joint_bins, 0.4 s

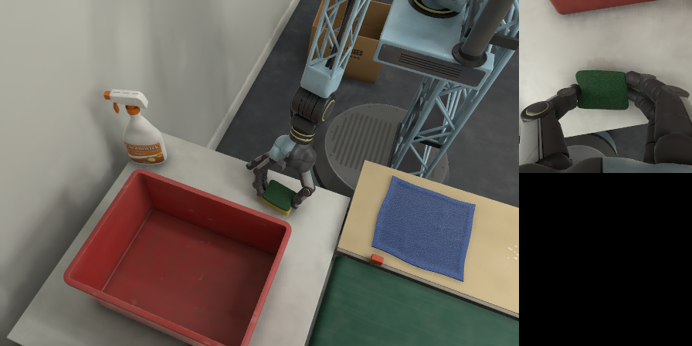R joints -64 45 6 116 -8 -7 88, 293 648 30, 9 42 -90, 98 -21 0, 73, tips 0 -53 176, 30 42 178, 0 44 178, -30 117 163. Torso joints 473. Camera 163 1218 1014, 17 -52 -84, -93 -37 3

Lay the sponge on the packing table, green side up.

131 129 129 126 128 129 126 98 128 128 128 128 128 128 128 128 128 128 128 128 128
